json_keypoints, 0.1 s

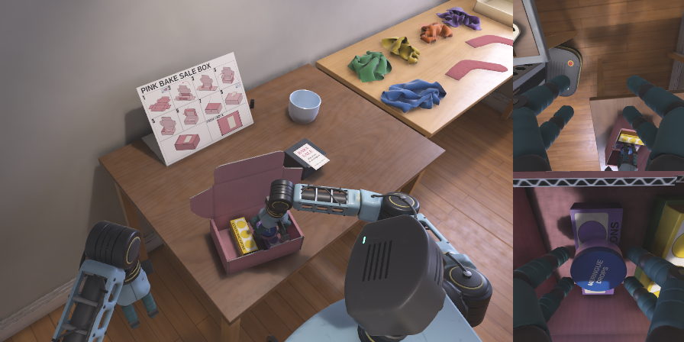R 543 -47 50, 19 0 -98, -1 100 0, 56, tips 18 -36 131, 19 36 131, -19 36 131, -19 -36 131. L 311 370 307, 0 0 -100, 98 21 0, 55, tips 18 36 131, 19 -36 131, -19 -36 131, -19 36 131. Base. Camera -85 322 1093, 61 -30 -73, -37 -93 7
{"right": {"points": [520.2, -47.9, 168.1, 543.4, -85.4, 50.2, 542.6, -9.4, 50.4], "thumb": [18.3, -36.1, 130.8], "index": [18.6, 36.0, 131.2], "middle": [-18.6, 36.3, 131.1], "ring": [-18.6, -35.9, 131.0]}, "left": {"points": [310.8, 369.7, 426.6, 348.0, 377.6, 306.7, 274.3, 361.4, 306.5], "thumb": [18.5, 35.6, 130.9], "index": [18.6, -36.0, 131.1], "middle": [-18.6, -35.6, 130.9], "ring": [-18.6, 35.5, 131.0]}, "base": [0.0, 0.0, 0.000]}

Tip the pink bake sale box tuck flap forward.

{"right": {"points": [519.6, -48.2, 188.5, 542.7, -85.7, 70.6, 541.9, -9.7, 70.8], "thumb": [18.3, -36.7, 130.8], "middle": [-18.6, 35.9, 131.1], "ring": [-18.6, -35.3, 130.9]}, "left": {"points": [310.8, 369.5, 426.6, 348.0, 377.6, 306.7, 274.3, 361.4, 306.5], "thumb": [18.5, 35.8, 130.9], "index": [18.6, -36.3, 131.1], "middle": [-18.6, -35.9, 130.9], "ring": [-18.6, 35.8, 131.0]}, "base": [0.1, -0.2, 0.000]}
